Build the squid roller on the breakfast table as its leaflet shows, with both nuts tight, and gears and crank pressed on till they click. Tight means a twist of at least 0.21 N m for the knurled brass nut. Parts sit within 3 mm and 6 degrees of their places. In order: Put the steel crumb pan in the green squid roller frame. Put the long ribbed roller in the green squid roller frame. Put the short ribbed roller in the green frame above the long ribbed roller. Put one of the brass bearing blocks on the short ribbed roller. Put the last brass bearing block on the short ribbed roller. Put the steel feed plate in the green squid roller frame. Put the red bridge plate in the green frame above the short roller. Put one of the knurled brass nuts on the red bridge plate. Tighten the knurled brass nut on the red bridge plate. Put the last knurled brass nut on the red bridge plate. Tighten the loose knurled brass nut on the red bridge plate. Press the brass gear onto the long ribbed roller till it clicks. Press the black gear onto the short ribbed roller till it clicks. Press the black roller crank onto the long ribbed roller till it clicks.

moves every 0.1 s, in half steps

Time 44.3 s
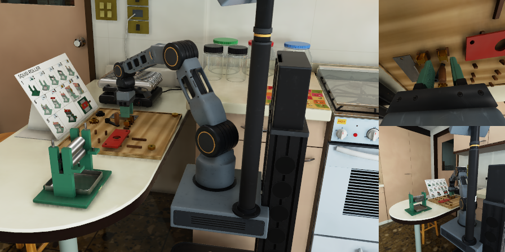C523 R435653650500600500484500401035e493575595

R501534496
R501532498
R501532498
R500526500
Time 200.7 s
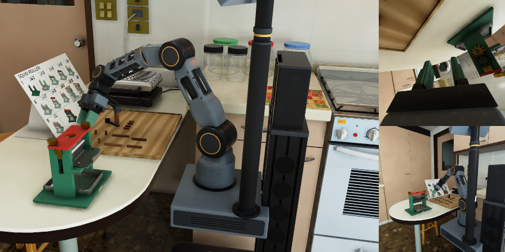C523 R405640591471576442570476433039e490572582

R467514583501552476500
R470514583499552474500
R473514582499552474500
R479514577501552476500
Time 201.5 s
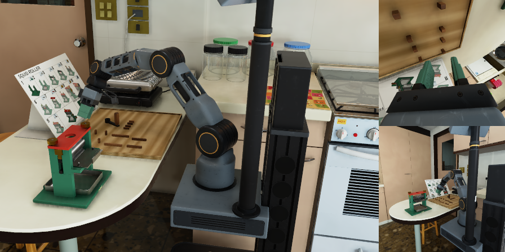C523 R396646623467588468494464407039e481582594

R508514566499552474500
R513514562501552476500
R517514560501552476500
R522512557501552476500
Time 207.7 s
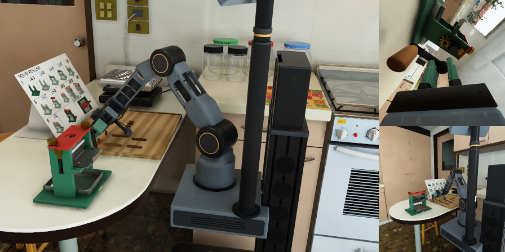C523 R418643574482514403567429477023e482579591

R504514418490474527500
R499516429495484516500
R495516446
R496510472
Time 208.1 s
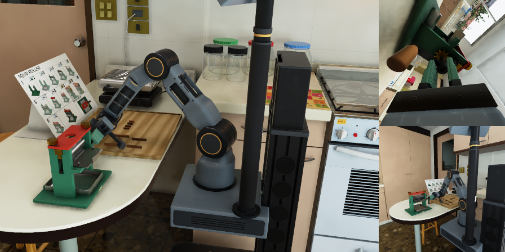C523 R418646560490509401575436487023e477582586

R499504492500500500500
hold
R499500502
hold
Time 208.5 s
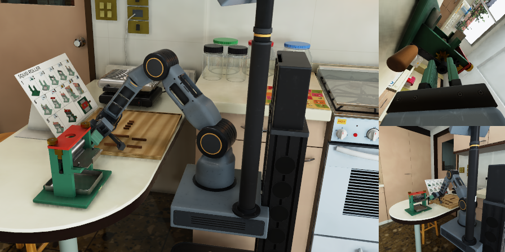C523 R417646560490509401576436487023e477582585

R498500499500498500500
R500500497499496502500
R501500496499494502500
R501500496
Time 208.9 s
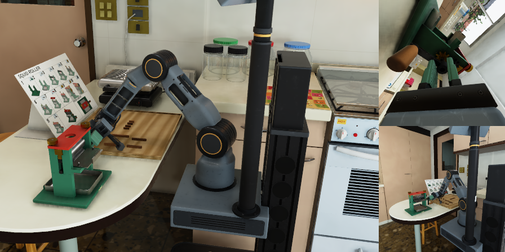C523 R417646559493508401576436490023e476582585

R499500494
R497500490
R498500489
R498498489
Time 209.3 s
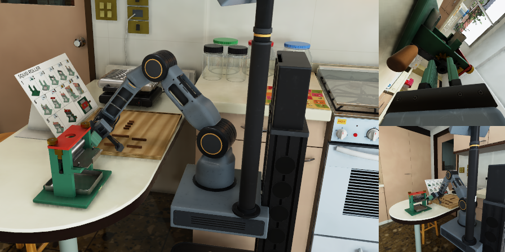C523 R417646558493508401576436490023e476582585

R497498490
R497500490
R499500492
R500500490
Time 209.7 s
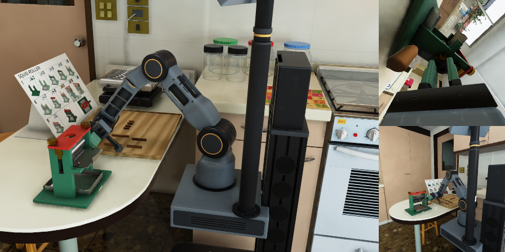C523 R417646556493508401576436490023e476582584

R498500489
R497500490
hold
R499500494498498499500
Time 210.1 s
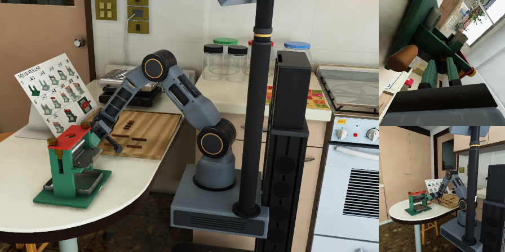C523 R416646554493508401576436489023e476582583

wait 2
R500500500
hold
R502500504
R501500506
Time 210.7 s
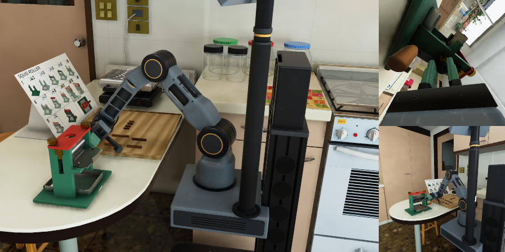C523 R416646554494508401576436490023e475582583

hold
R501500506
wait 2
R500500503
R500500500500500500514
hold
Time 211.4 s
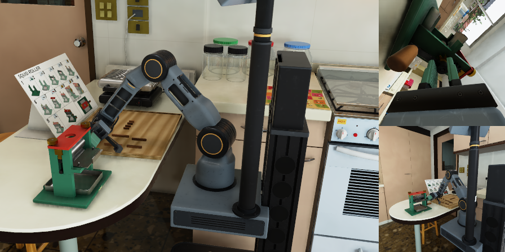C523 R416646554494508401576436490023e475582583

hold
hold
hold
hold
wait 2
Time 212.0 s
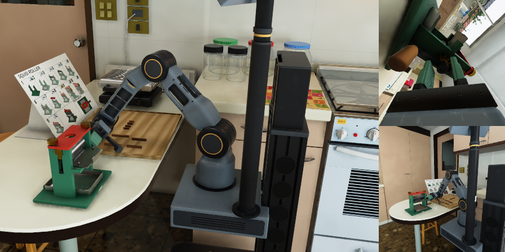C523 R416646555494508401576436490037e475582583

R504490515
R507478530
R514462541
R523450542
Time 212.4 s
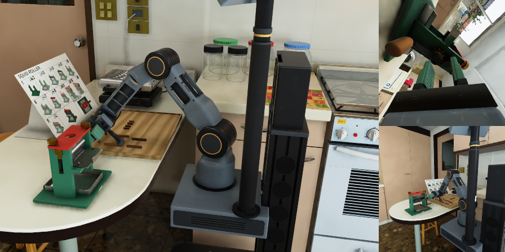C523 R418641561493508401576436490037e478580585

R534432541
R545420537
R549414535
R544422531
